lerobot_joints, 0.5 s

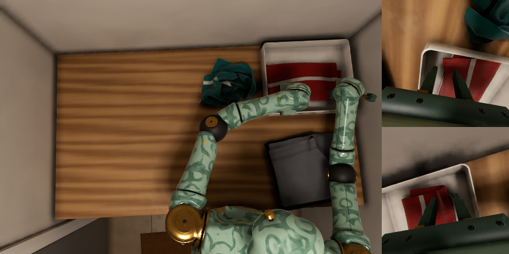R joints 62 3 -18 68 47 -134 -44, 667 -238 868, 23 -28 -93, -95 -26 -16, 35. L joints 84 1 -75 66 96 -112 23, 592 -19 863, 16 1 -99, 95 28 15, 35. Torso joints 261. Base. Camera 252 257 2025, 13 3 -99, 24 -97 0
{"right_j1.pos": 62.0, "right_j2.pos": 3.5, "right_j3.pos": -18.2, "right_j4.pos": 68.0, "right_j5.pos": 47.4, "right_j6.pos": -134.4, "right_j7.pos": -44.0, "right_grip.pos": 32, "left_j1.pos": 83.7, "left_j2.pos": 1.1, "left_j3.pos": -74.7, "left_j4.pos": 65.8, "left_j5.pos": 96.0, "left_j6.pos": -111.7, "left_j7.pos": 23.4, "left_grip.pos": 32, "t1.pos": 261.1, "forward.pos": 0.0, "left.pos": 0.0, "turn_left.pos": 0.0}

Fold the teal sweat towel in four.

{"right_j1.pos": 58.7, "right_j2.pos": -2.6, "right_j3.pos": -10.0, "right_j4.pos": 87.5, "right_j5.pos": 49.5, "right_j6.pos": -150.2, "right_j7.pos": -37.5, "right_grip.pos": 35, "left_j1.pos": 90.7, "left_j2.pos": 8.6, "left_j3.pos": -77.3, "left_j4.pos": 86.1, "left_j5.pos": 102.9, "left_j6.pos": -121.1, "left_j7.pos": 40.3, "left_grip.pos": 35, "t1.pos": 261.2, "forward.pos": 0.1, "left.pos": -0.1, "turn_left.pos": 0.0}
